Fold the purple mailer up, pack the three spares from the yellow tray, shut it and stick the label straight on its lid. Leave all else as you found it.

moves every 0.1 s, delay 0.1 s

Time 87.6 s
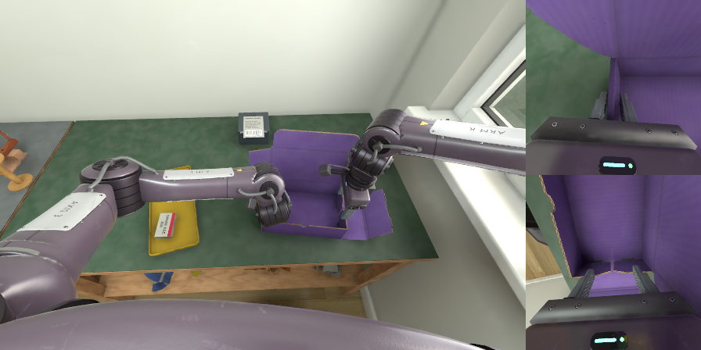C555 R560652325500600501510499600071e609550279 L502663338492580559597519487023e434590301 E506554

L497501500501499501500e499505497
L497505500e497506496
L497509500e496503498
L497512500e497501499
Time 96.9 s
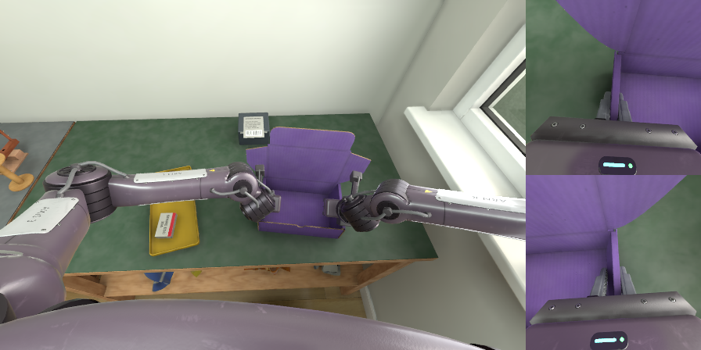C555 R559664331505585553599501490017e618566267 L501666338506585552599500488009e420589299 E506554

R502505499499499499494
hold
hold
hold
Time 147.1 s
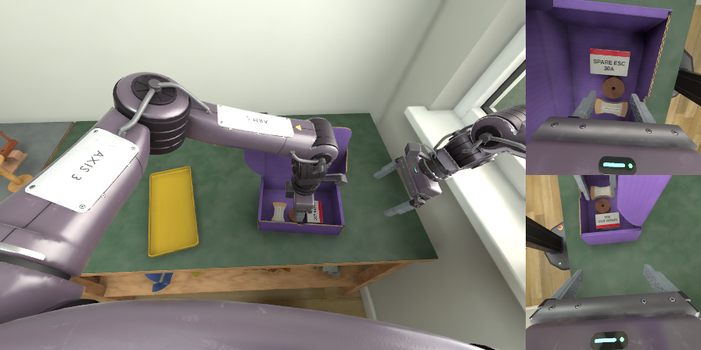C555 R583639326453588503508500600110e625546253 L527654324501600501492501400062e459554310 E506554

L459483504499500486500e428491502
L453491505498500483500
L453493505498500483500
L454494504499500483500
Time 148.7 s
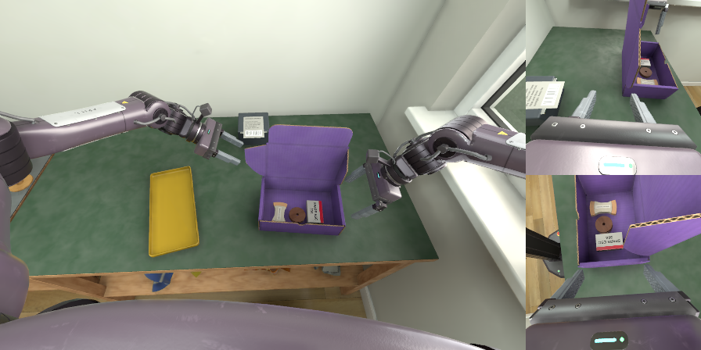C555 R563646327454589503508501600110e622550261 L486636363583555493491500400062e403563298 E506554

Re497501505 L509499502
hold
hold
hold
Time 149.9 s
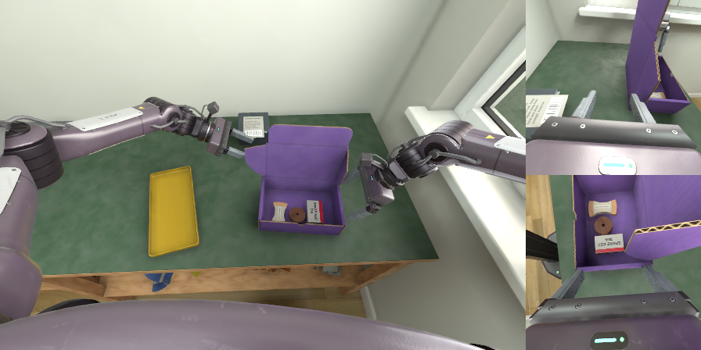C555 R561648327453588503508500600110e621550263 L493636366588547493492500400062e408567300 E506554

R497508498 L499499494501501499500
R498509497 L499499493
R500509499 L499499493500500500500
R500510499 L499499493
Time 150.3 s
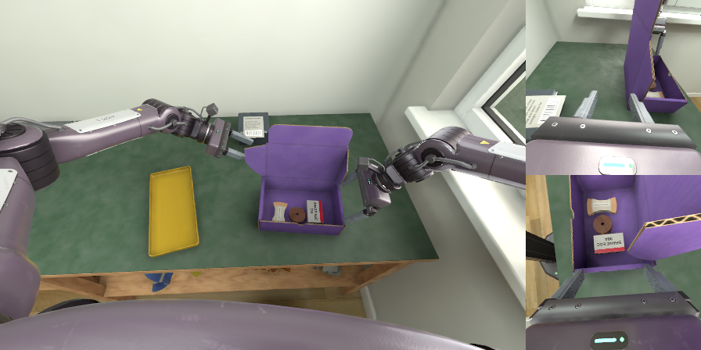C555 R560651326453588504508500600110e621552263 L492636365588546493491501400058e407567300 E506554

R500513499 L499499492
R501513499 L500502485
L501504477
L502505473
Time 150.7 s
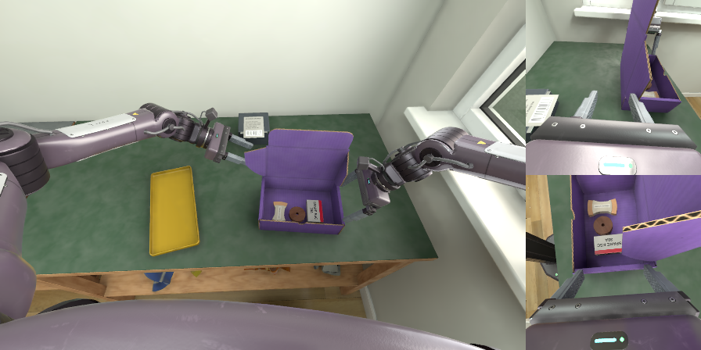C555 R561652328452587504508500600110e621553265 L492637360588547493492501400058e404568299 E506554

L505505472
L510505475
L515505481
L521504487e505502504
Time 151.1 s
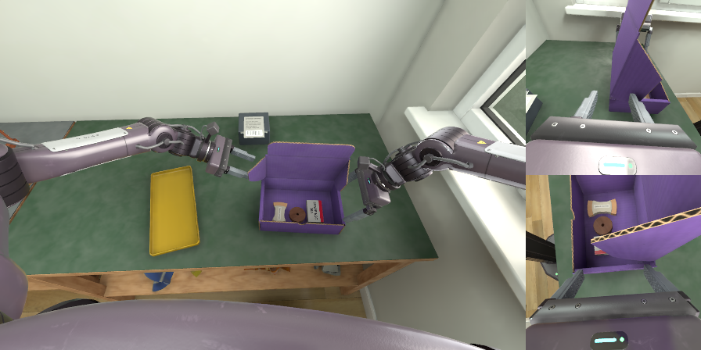C555 R561652328451587503507500600110e621553265 L495639349588547493492501400057e397569293 E506554

L526503493
L531502501
L532502508
L530501511
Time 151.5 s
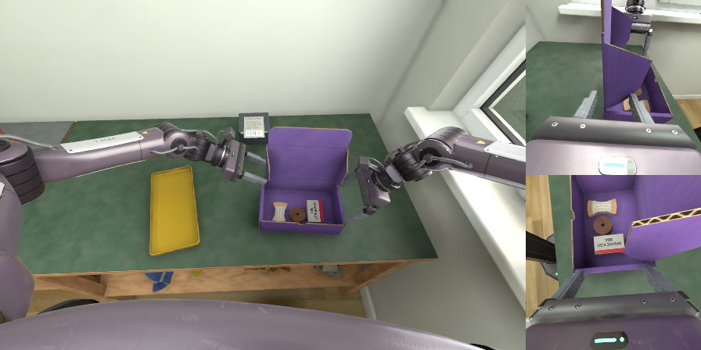C554 R561652328452587503507500600110e621553266 L506640347588547493491500400058e401571296 E506554

L525501513
L517501512
L510500510
L504500506
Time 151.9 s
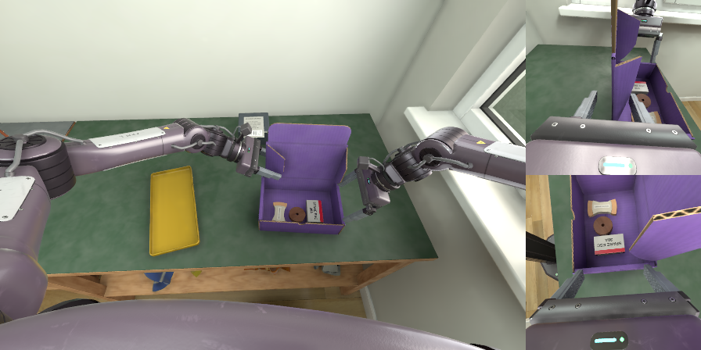C555 R560652328451587503507500600110e621553265 L515641352588547492491501400058e410573301 E506554

hold
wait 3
L500500501
L500501502
hold
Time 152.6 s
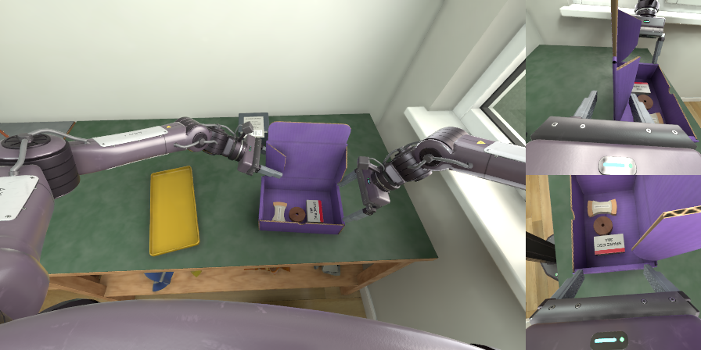C555 R560652328451587503508500600110e621553265 L516641353588547493491501400058e411574302 E506554

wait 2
L501500500500500500460
L501500499500500500460
L500500498500500500460
L500500497
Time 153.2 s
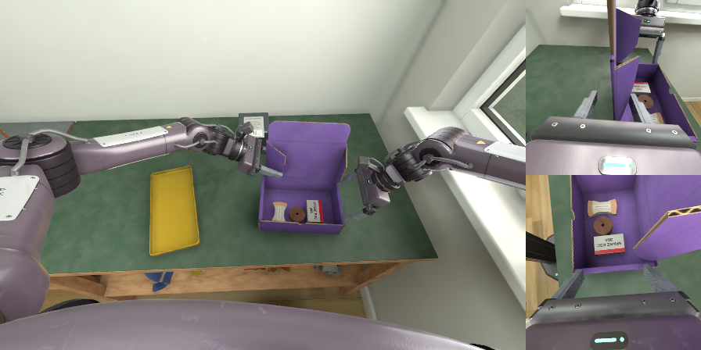C555 R560652328451587503508500600110e621553265 L516641353588547493491501400057e411574302 E506554

L500500496500500500460
L499500497500500500471
hold
L499500500
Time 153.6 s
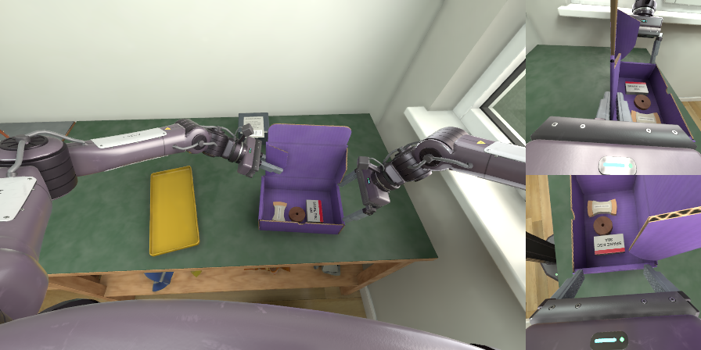C555 R560652328451587504508500600110e621553265 L516641351588547492491501400010e410574301 E506554

hold
hold
L499500500500499500540
L499500500500499500540
L499500500500499500540
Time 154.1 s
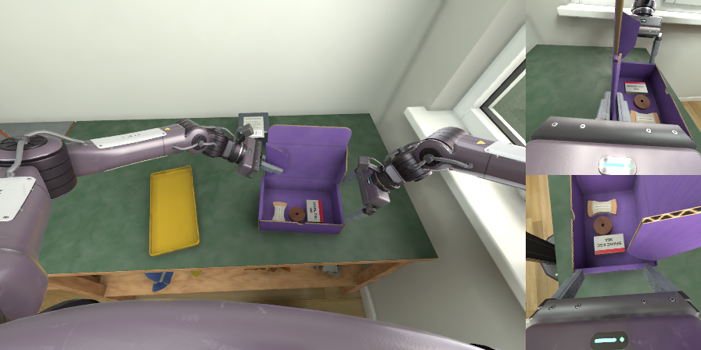C555 R560652328451587504508500600110e620553265 L516641350588547492491500400009e410574301 E506554

L499500500500499500540
L500500499500500500540
L501500498500500500540
L501500496500500500540
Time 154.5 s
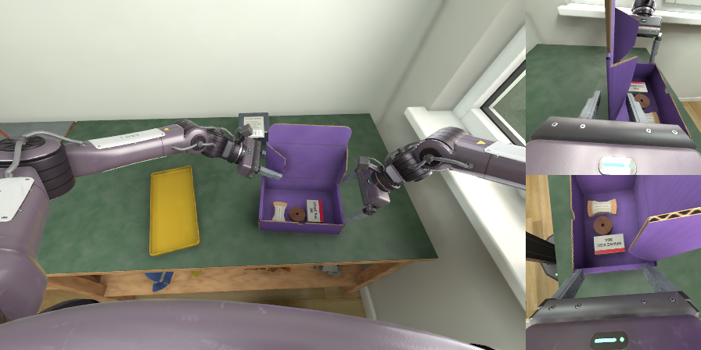C555 R561652328451587504508500600110e621553265 L516641350588547492491500400049e410574301 E506554

L500500494500500500540
L499499492500500500540
L495500491500500500540
L486500493500500500532
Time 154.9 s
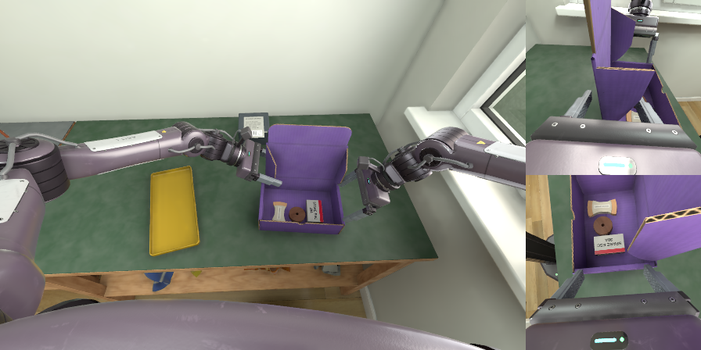C555 R560652328451587504508500600110e621553265 L515641347588547493491501400085e408574299 E506554

L475500496
L464498501
L460496503e482488490
L474497503
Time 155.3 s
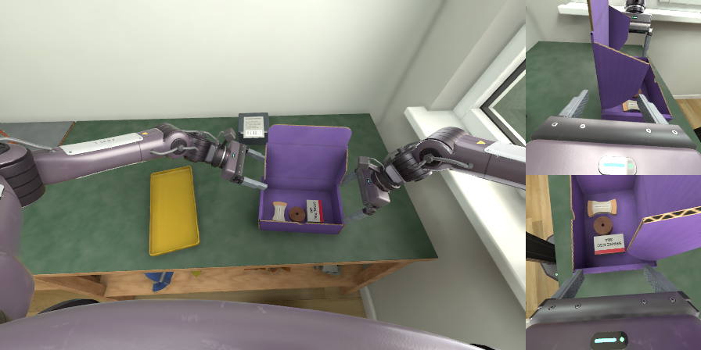C555 R560652328451587504508500600110e621553265 L502640347588547493492501400089e401572295 E506554

R502513498
L501500501
hold
L501500500
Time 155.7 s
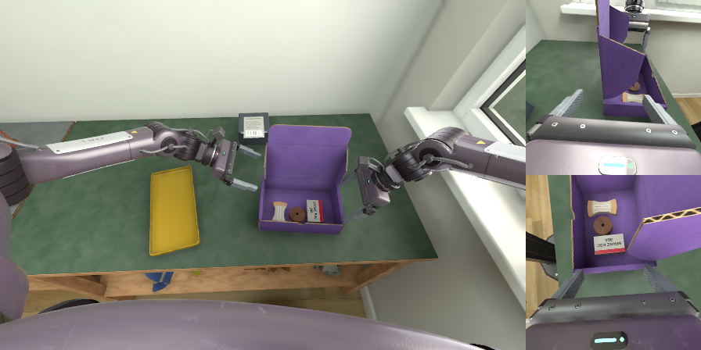C555 R560652328451587504508500600110e621553265 L498640347588547493491501400110e398569294 E506554

hold
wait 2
L499480506504498506460
L497459511507497512460
L497451513508496515460
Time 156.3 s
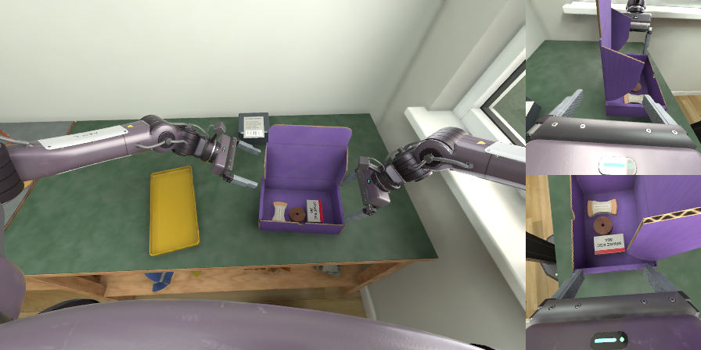C555 R561652328451587504508500600110e621553265 L498633349585552496493504400110e397567293 E506554

L498453512508496515500
L504453511509497515460e503467507
L512456509509497515460
L526464504508496515469
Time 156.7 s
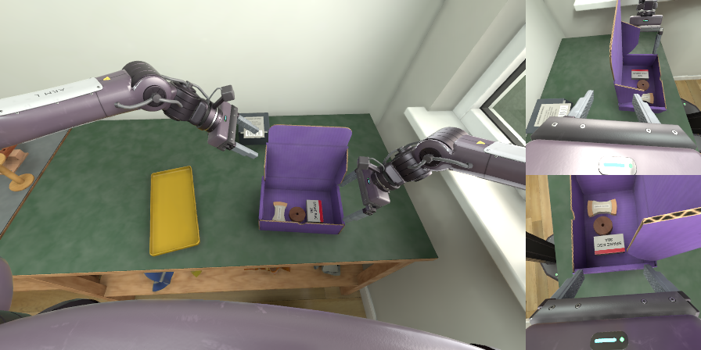C555 R561652328451587504508500600110e621553265 L498613354571570509496517401070e395553294 E506554

L538474499508496515500
L545485497508497515500
L548492498508497514500e551477525
L549499498509496514500e561479523
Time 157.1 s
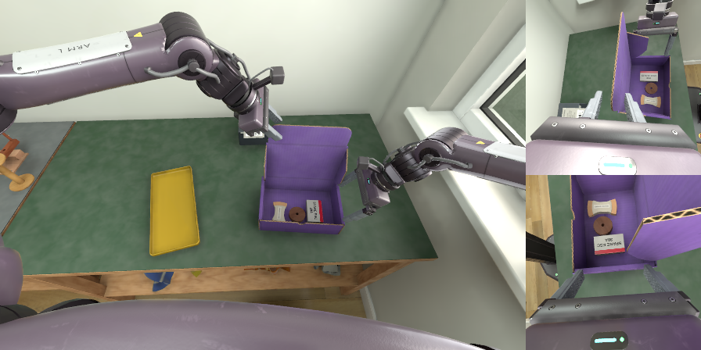C555 R560652328451587504508500600110e621553265 L514602353553582522497528404040e408542303 E506554

L549502498509496514500e568480518
L549503498508496514500
L545503498508497513500
L527502498505498508500
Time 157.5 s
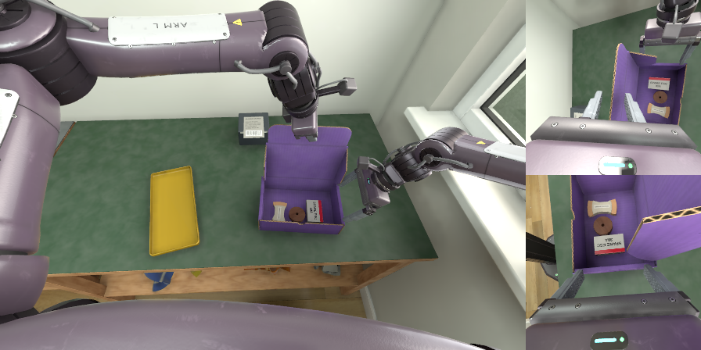C555 R560652328451587504508500600110e620553265 L536603352533587536495540408040e437533310 E506554

L508500500
R500513498500501497500 L498500501500500500500
hold
hold
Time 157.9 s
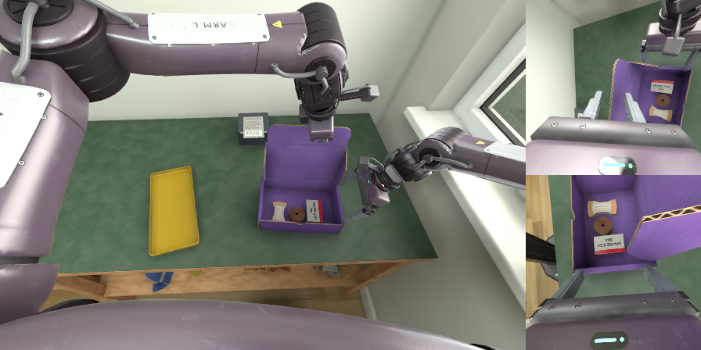C555 R560652328451587504508500600110e620553265 L540603352529587539494542410040e449532310 E506554

hold
hold
hold
hold
L499500500500500500460
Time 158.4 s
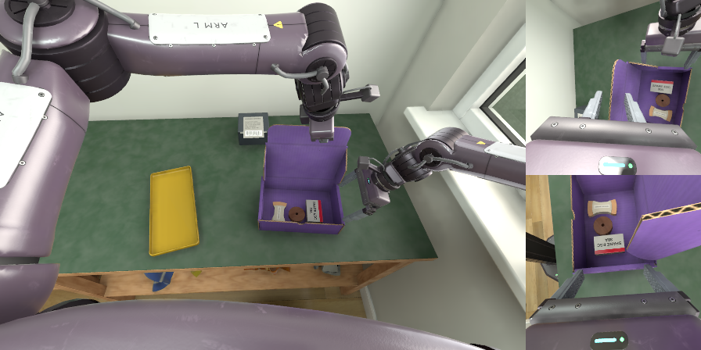C555 R560652328451587504508500600110e620553265 L540603352529587539494542410040e449532310 E506554

hold
hold
hold
hold
hold
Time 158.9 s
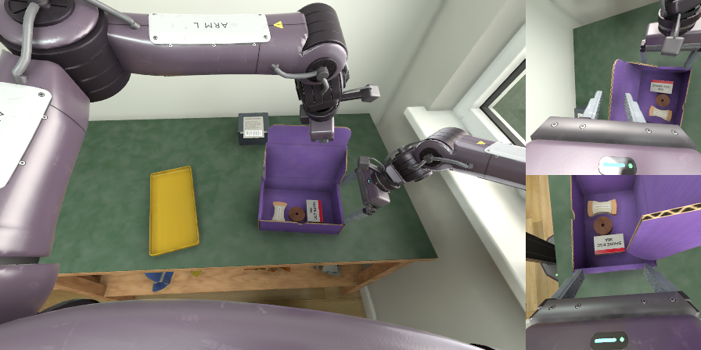C555 R560652328451587504508500600110e620553265 L540603352529587539494542410034e449532310 E506554

hold
hold
L499501502503500500500
L497505500510500499500
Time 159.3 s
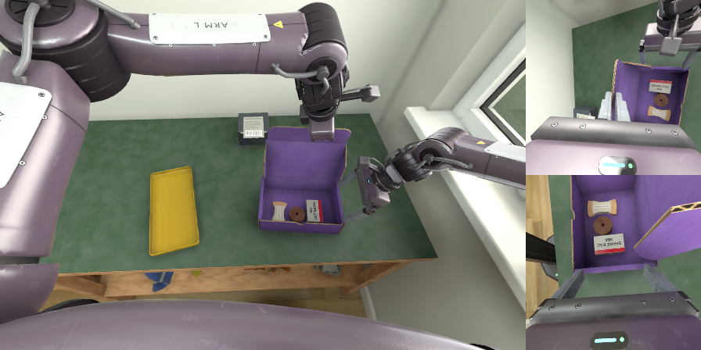C555 R560652328451587504508500600110e620553265 L540603352529588538494541409006e449532310 E506554

L495509499516501499500
L495511504518500499500
L496511510519499499500
L496512513519500500500e506504501
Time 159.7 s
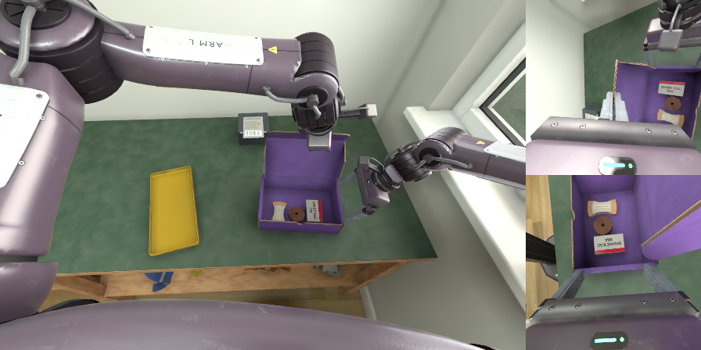C554 R560652328451587504508500600110e620553266 L540606351531578554494558419002e446533311 E506554

L496513513518500500500e508504501
L496515513518499500500e509507501
L496516513518499500500e511510501
L496517513517499500500e515510501
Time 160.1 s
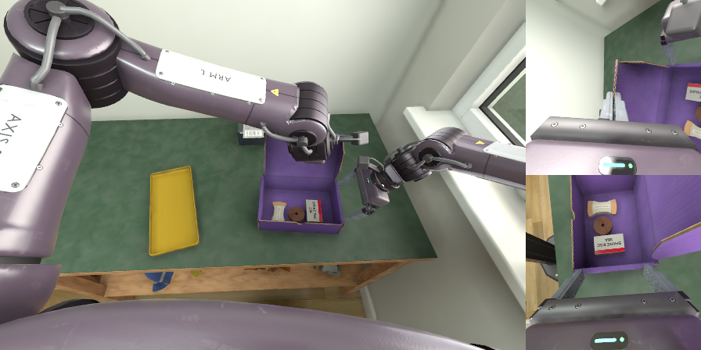C554 R560652328451587504508500600110e620553266 L540610356533559574496579438002e449535311 E506554

L496518513517499500500
L496518512517499500500
R501513498 L496517511515499500500
L496511507508499500500
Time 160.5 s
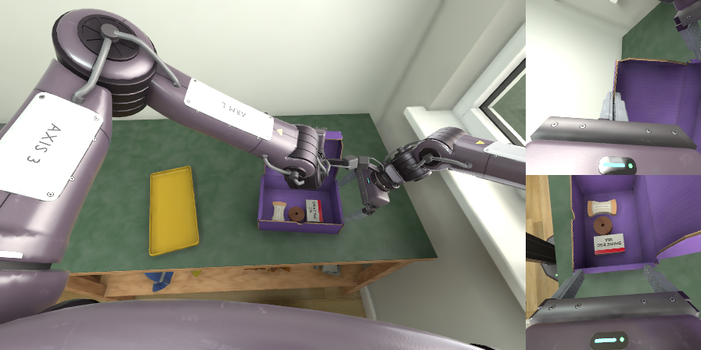C554 R560652328451587504508500600110e620553266 L540616361533536587498593463002e456538311 E506554

hold
hold
L496494492494499501538
L495485482488499502500
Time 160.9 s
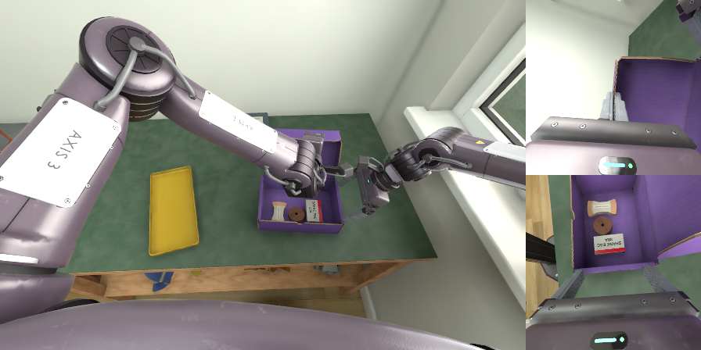C554 R560652328451587503508500600110e620553266 L540618362533529590498595470002e460540311 E506554

L495482475486500501500e476501504
L496483472486500501500e483503502
L499486470486500501500e490503501
L498491472487500501500
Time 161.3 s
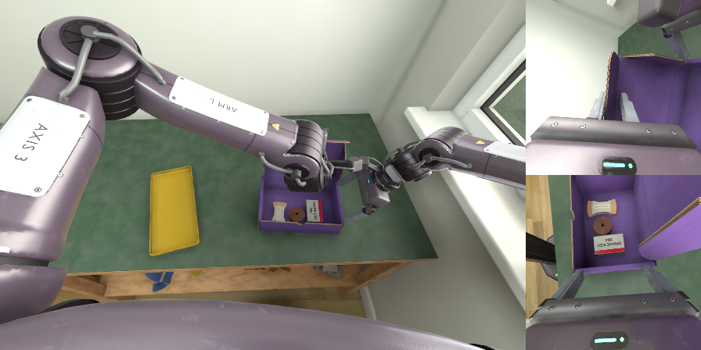C555 R560652328451587503508501600110e620553265 L539611352533546582496588452033e450540312 E506554

L498495482492499501500
hold
hold
hold
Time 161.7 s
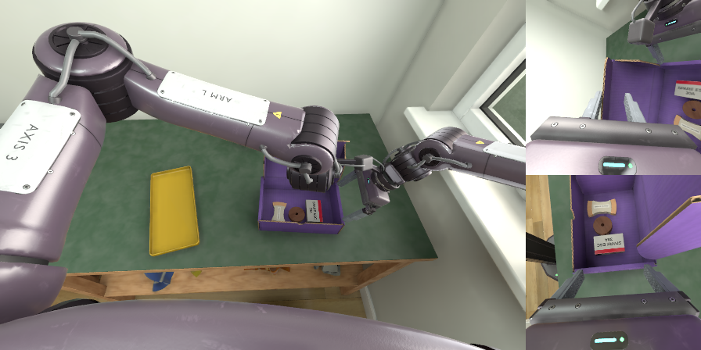C555 R560652328451587503508501600110e620553266 L538609344531557576496581442040e449541312 E506554

L500501499494500500500
L500503499489500500500
L499503499487500501500
L498503497488500501500
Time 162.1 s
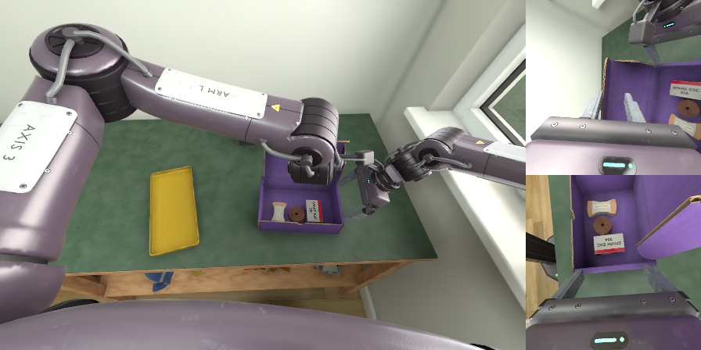C555 R560652328451587503508501600110e620553266 L538609344531563571496576435040e448541312 E506554

L498505490498500500500
L498508481508500499500
L498509477512500499500
L499509477512500500500e525503498
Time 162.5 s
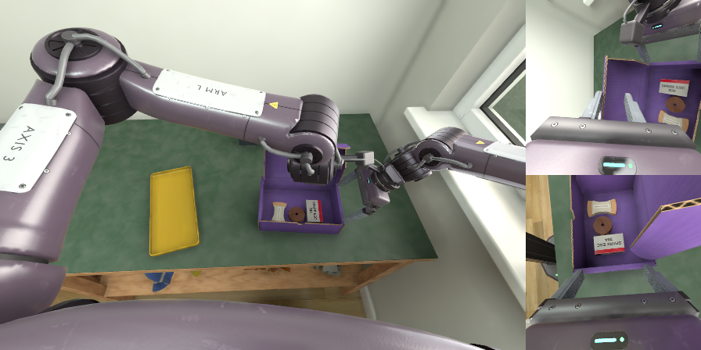C555 R560652328451587503508501600110e620553265 L538611339531566569495573432040e448543312 E506554

L499513476e528496496
L499518474500500500500e527489494
L498520474497500500500e526488493
L498521475495500500500e525488492
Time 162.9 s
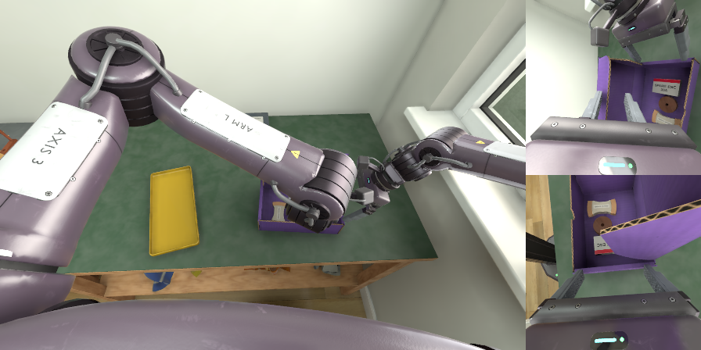C555 R560652328451587503508501600110e620553266 L537617328531558575496580440040e460541311 E506554

L498525478491500500500e510498497
L498529482486500501500e494508503
L498528486482500501500
L498524489481500501500
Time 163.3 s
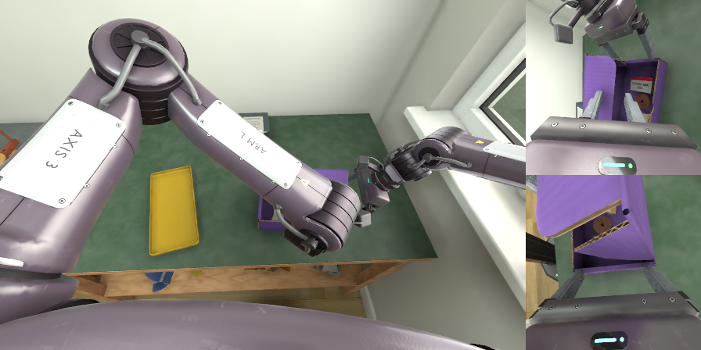C554 R560652329451587503508501600110e620553266 L536627319531567567495572430040e465540310 E506554

L498521490481500502500e478518507
L498520490481500502500
L499518491482500501500
L499517492483500500500
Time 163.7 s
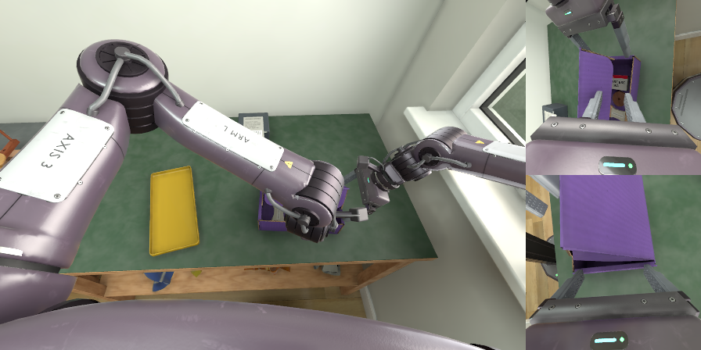C554 R560652329451587503508501600110e620553266 L536637313529584546494550413040e456546312 E506554

L499517495485500501500
L499516497486500501500
L499514498489499501500
L499513499492499500500
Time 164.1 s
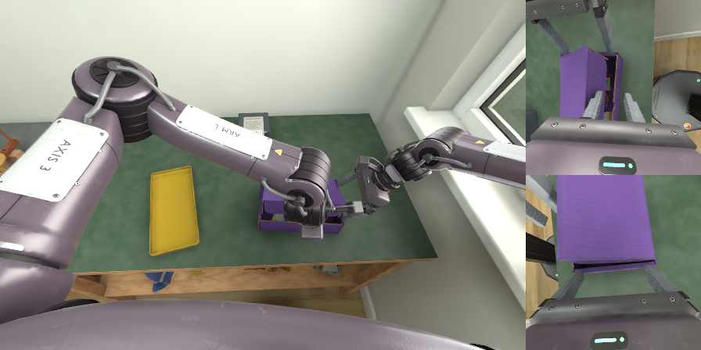C554 R560652329451587503508501600110e620553266 L536644309528593525493528404039e451552313 E506554

L499512500496500500500
L499511501
L499509501
L500506501
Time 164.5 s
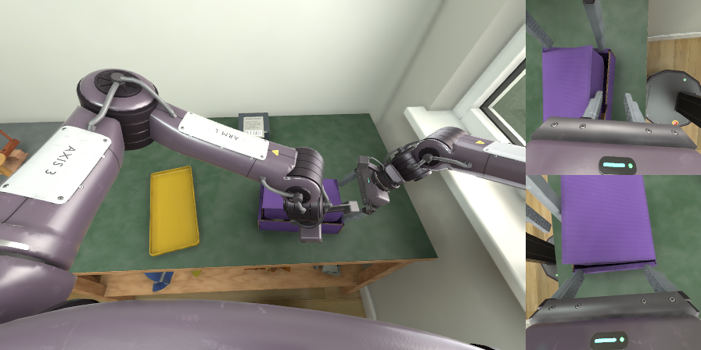C554 R560652329451587503508501600110e620553266 L536649307527594518493521402039e450555313 E506554

L500503502
L500501503
hold
hold
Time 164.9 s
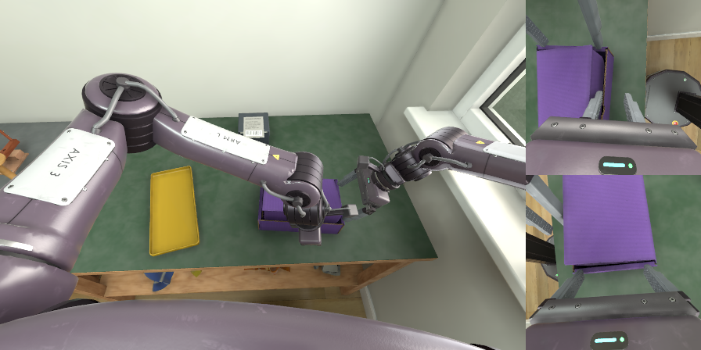C554 R560652328451587503508501600110e620553266 L536651306527595518493520402039e451556313 E506554

L499499496e502497500
L499495489500500500500
L499478491499500500500
L500461496497500500500
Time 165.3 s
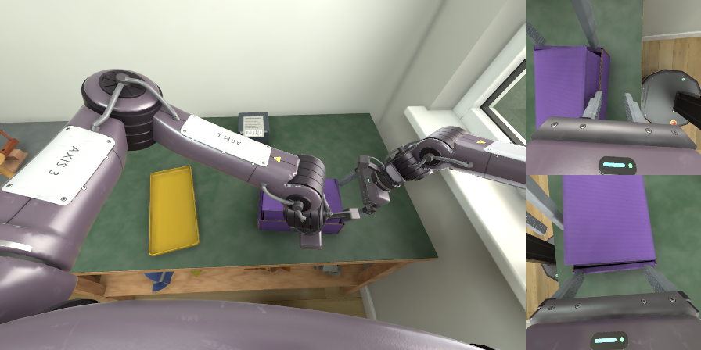C555 R560652328451587503508501600110e620553265 L535648303527595517493520402040e451555313 E506554

L499462502495500500500
L499473508495500500500
L500488518495500500500e495493500
L502503525496500501500e499498500
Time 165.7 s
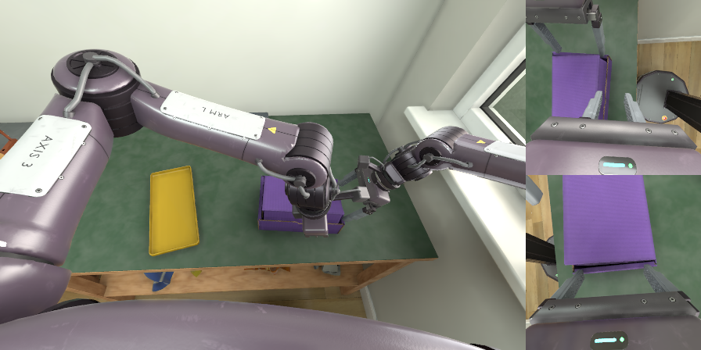C555 R560652328451587503508501600110e620553266 L535634305527596511493514401040e448549313 E506554

L501523517496500500500e502512501
L500539505495500500500e502523500
L499538499496500500500e505522499
L499530496498500500500
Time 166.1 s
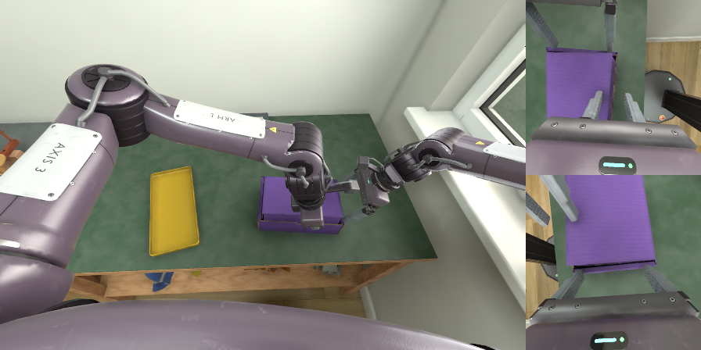C555 R560653328451587503508501600110e620553265 L536646310526596504493506400040e448554313 E506554

L499519497
L499509499
L499495501499500500500
L499487502498500500500
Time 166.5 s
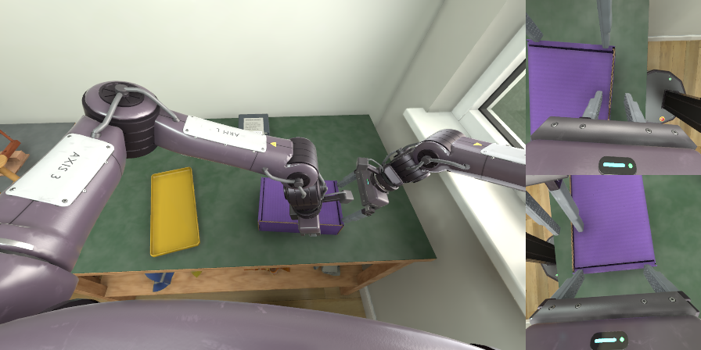C555 R560654328451587503508501600110e620554266 L536653309526596503493505400040e449559313 E506554

L500488502
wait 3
L499500500
hold
L498500500
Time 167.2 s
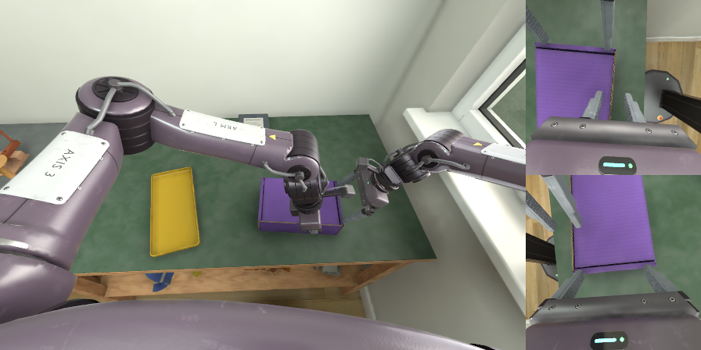C555 R560654328451587503508501600110e620554266 L536650310526596502493504400040e448558313 E506554

hold
hold
hold
R501510497 L481492507499499501540
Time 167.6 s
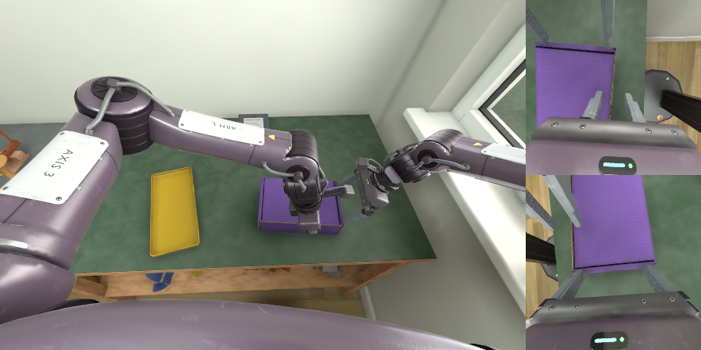C555 R560654328451587503508501600110e620554266 L536650310526596502493504400040e448558313 E506554

R502507497 L461486515499499501540
R503507497 L451489519500497502540
R505507497 L450495519499495503540e465490496
R509507497 L451498519499495504540e467490495
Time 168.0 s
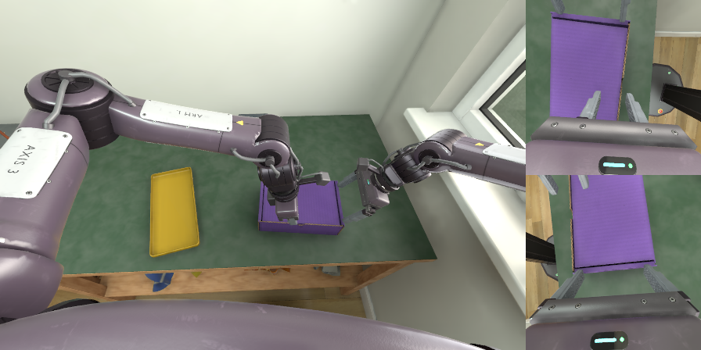C555 R561653327451587503508501600110e620553265 L519646316524597502497503400052e435554312 E506554

R512507497 L452499520499495504530e468491492
R512507497 L452500520499495505500e472495491
R511506497 L451500521499495505500e472495491
R509499499 L451500519499495504500e473496489
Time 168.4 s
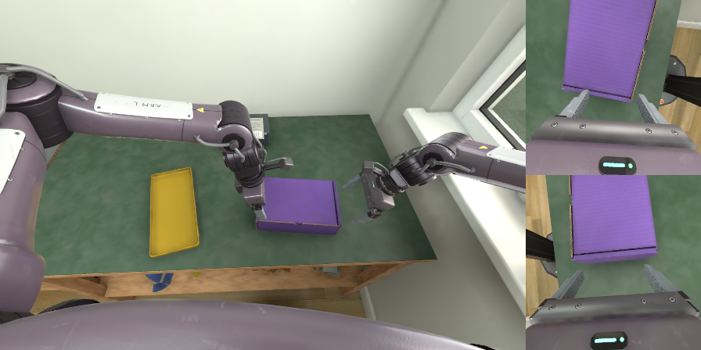C555 R565656326453588503509501600110e620553263 L498645325517599502504501400090e420550308 E506554

R508498498 L449502517499495504500e476496489
R506499497 L449507513499495504500e479498489
R504498499 L450511510500495504500e479501488
R501501498 L450518506499495504500e481507488
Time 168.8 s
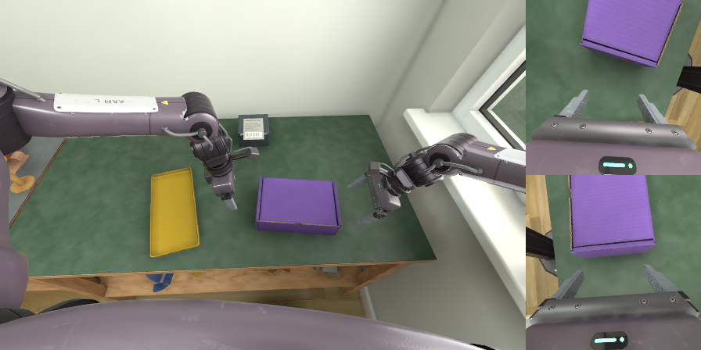C555 R569656326453588504509500600110e622553262 L476648333511599502512500401090e408549303 E506554

R498500499 L451519504499495504500e482506488
L452520502499495504500
L451521501499494505500
L451521502500494505500
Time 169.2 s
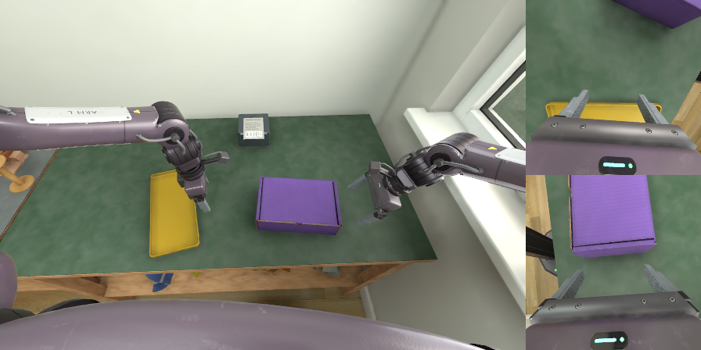C555 R569655326453588504509500600110e622553261 L455656335505600500520499402090e399551297 E506554

L455521502500495504500
L473523500
L492522500
L501516499e510505509
